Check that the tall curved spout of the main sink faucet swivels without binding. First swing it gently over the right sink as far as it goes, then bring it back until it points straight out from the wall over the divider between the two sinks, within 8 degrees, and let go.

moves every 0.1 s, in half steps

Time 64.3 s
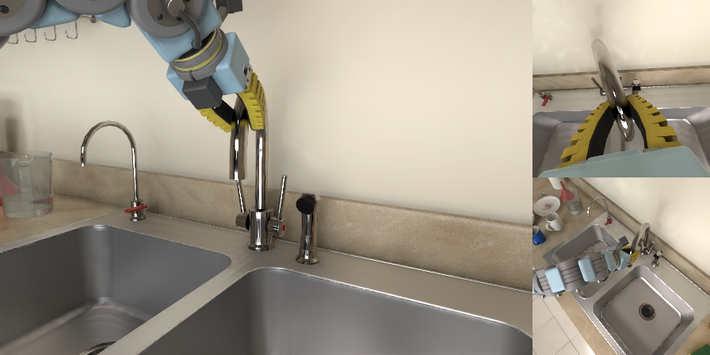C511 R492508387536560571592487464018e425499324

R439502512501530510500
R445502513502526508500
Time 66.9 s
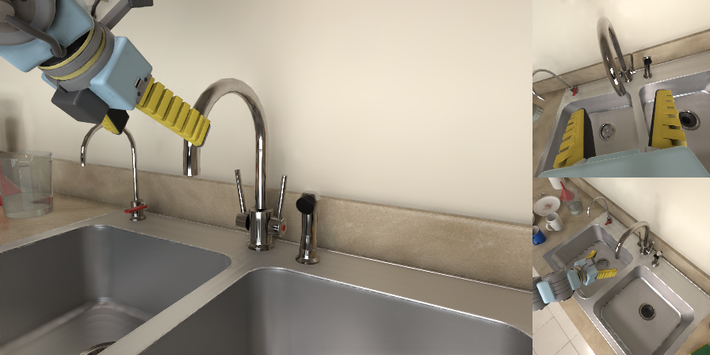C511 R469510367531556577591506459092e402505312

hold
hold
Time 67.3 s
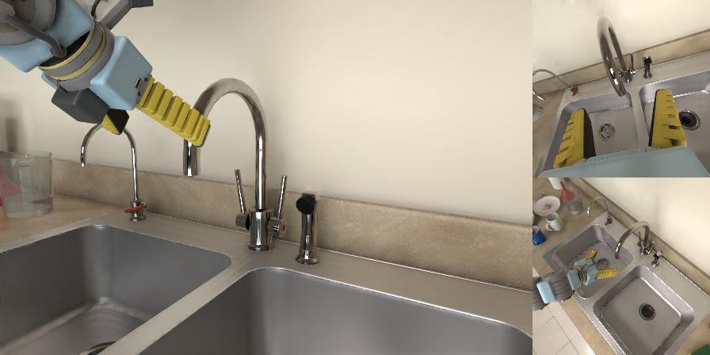C511 R469510367531556577591506459092e402505312

done
